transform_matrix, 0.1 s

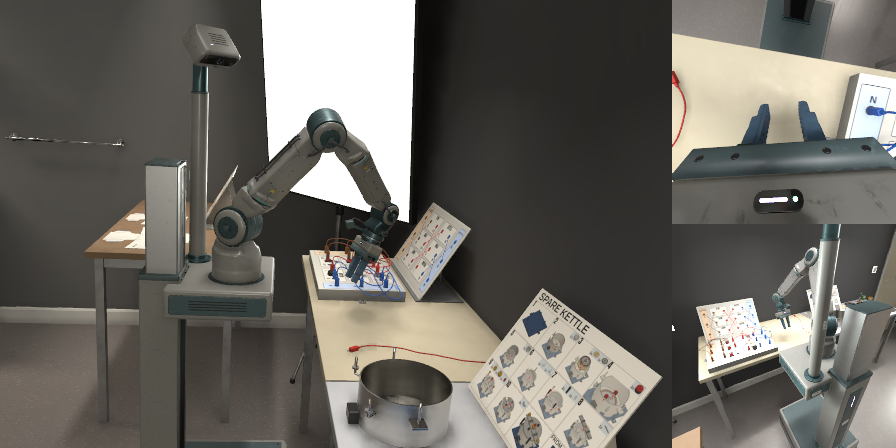R 413 37 130, -39 -10 -92, -27 96 1, 36. Base. Camera 170 -1601 683, 11 97 -23, 99 -9 7
matrix: -0.880 -0.272 -0.390 0.413 -0.254 0.962 -0.097 0.037 0.402 0.014 -0.916 0.130; gripper: 0.036
base: 0.000 0.000 0.000

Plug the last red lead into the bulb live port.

matrix: -0.770 -0.367 -0.522 0.410 -0.311 0.930 -0.196 -0.037 0.557 0.011 -0.830 0.123
